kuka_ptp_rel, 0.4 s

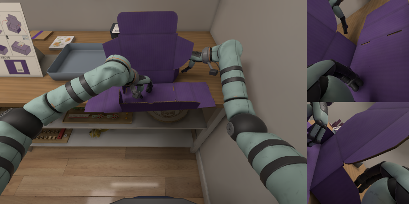R joints 66 15 15 55 91 -97 -33, 690 -118 895, 18 42 -89, 36 81 46, 35, tips 13 15 104, 18 63 105, 3 63 105. L joints 68 38 -47 99 76 -83 48, 564 37 855, 0 0 -100, -76 65 0, 31, tips 12 -18 104, 18 -61 105, 4 -61 105. Torso joints 177. Base. Head 0 40. Camera 186 0 1285, 61 0 -79, 0 -100 0

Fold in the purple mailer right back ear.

R: PTP_REL {A1 -2.53, A2 0.88, A3 0.36, A4 1.16, A5 0.91, A6 -1.05, A7 -0.89}
R: GRIP(35.5)
L: PTP_REL {A1 0.00, A2 0.01, A3 0.00, A4 0.05, A5 0.00, A6 -0.02, A7 0.04}
L: GRIP(32.5)
L: SET_thumb({thumb_x 0.2, thumb_y 1.3, thumb_z 0.2})
